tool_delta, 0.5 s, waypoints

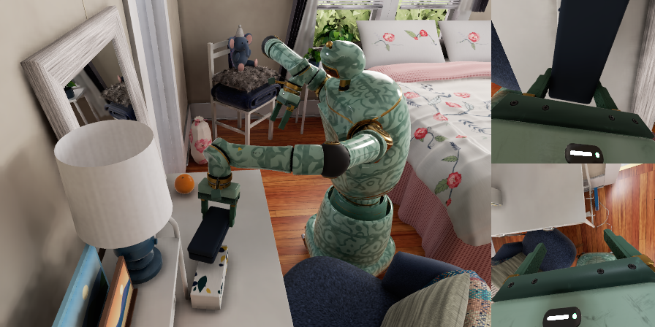R 128 577 1124, -38 89 -27, -19 21 96, 110. L -75 679 692, -5 98 -17, -96 0 26, 71. Camera 797, 0 57 82, 100 -1 0

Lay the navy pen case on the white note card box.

R500500500 L563494521504501481490
